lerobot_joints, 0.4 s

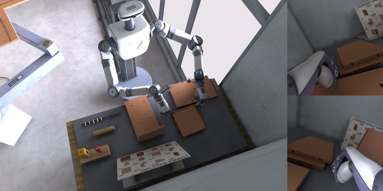R joints 57 13 -54 89 6 -72 74, 707 0 49, 43 27 -86, 89 -24 38, 0, tips 21 43 80, 18 42 123, 7 44 74, -10 41 66, -23 39 60. L joints 69 48 -68 83 56 -34 45, 739 221 49, 34 -37 -86, -93 1 -37, 0, tips 21 -44 80, 18 -42 122, 6 -44 74, -10 -40 66, -22 -39 60. Torso joints 593. Base. Camera 1058 -401 1412, -38 20 -90, 45 89 0
{"right_j1.pos": 56.7, "right_j2.pos": 13.2, "right_j3.pos": -53.8, "right_j4.pos": 89.1, "right_j5.pos": 5.6, "right_j6.pos": -72.0, "right_j7.pos": 74.1, "right_grip.pos": 0, "right_thumb_x.pos": 21.1, "right_thumb_y.pos": 43.4, "right_thumb_z.pos": 80.4, "right_index_x.pos": 18.4, "right_index_y.pos": 42.3, "right_index_z.pos": 122.6, "right_middle_x.pos": 6.5, "right_middle_y.pos": 44.0, "right_middle_z.pos": 74.5, "right_ring_x.pos": -10.3, "right_ring_y.pos": 40.6, "right_ring_z.pos": 66.1, "right_little_x.pos": -22.6, "right_little_y.pos": 38.6, "right_little_z.pos": 60.0, "left_j1.pos": 68.9, "left_j2.pos": 47.6, "left_j3.pos": -67.7, "left_j4.pos": 83.5, "left_j5.pos": 55.8, "left_j6.pos": -34.4, "left_j7.pos": 44.8, "left_grip.pos": 0, "left_thumb_x.pos": 21.3, "left_thumb_y.pos": -44.0, "left_thumb_z.pos": 80.3, "left_index_x.pos": 18.4, "left_index_y.pos": -42.0, "left_index_z.pos": 122.4, "left_middle_x.pos": 5.9, "left_middle_y.pos": -43.5, "left_middle_z.pos": 74.1, "left_ring_x.pos": -9.7, "left_ring_y.pos": -40.3, "left_ring_z.pos": 65.8, "left_little_x.pos": -22.1, "left_little_y.pos": -38.8, "left_little_z.pos": 59.8, "t1.pos": 593.1, "forward.pos": 0.0, "left.pos": 0.0, "turn_left.pos": 0.0}

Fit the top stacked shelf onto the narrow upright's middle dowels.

{"right_j1.pos": 63.1, "right_j2.pos": 9.5, "right_j3.pos": -52.2, "right_j4.pos": 69.4, "right_j5.pos": 8.8, "right_j6.pos": -58.4, "right_j7.pos": 68.8, "right_grip.pos": 0, "right_thumb_x.pos": 21.4, "right_thumb_y.pos": 44.2, "right_thumb_z.pos": 80.8, "right_index_x.pos": 17.0, "right_index_y.pos": 48.2, "right_index_z.pos": 124.8, "right_middle_x.pos": 6.5, "right_middle_y.pos": 44.0, "right_middle_z.pos": 74.4, "right_ring_x.pos": -10.0, "right_ring_y.pos": 40.4, "right_ring_z.pos": 66.8, "right_little_x.pos": -22.5, "right_little_y.pos": 38.2, "right_little_z.pos": 60.7, "left_j1.pos": 74.1, "left_j2.pos": 33.5, "left_j3.pos": -68.6, "left_j4.pos": 59.7, "left_j5.pos": 67.4, "left_j6.pos": -30.0, "left_j7.pos": 28.2, "left_grip.pos": 0, "left_thumb_x.pos": 21.3, "left_thumb_y.pos": -44.5, "left_thumb_z.pos": 80.4, "left_index_x.pos": 17.3, "left_index_y.pos": -46.5, "left_index_z.pos": 123.6, "left_middle_x.pos": 5.9, "left_middle_y.pos": -43.5, "left_middle_z.pos": 74.2, "left_ring_x.pos": -9.7, "left_ring_y.pos": -40.7, "left_ring_z.pos": 66.6, "left_little_x.pos": -22.1, "left_little_y.pos": -38.8, "left_little_z.pos": 59.8, "t1.pos": 592.8, "forward.pos": 0.1, "left.pos": 0.0, "turn_left.pos": 0.0}
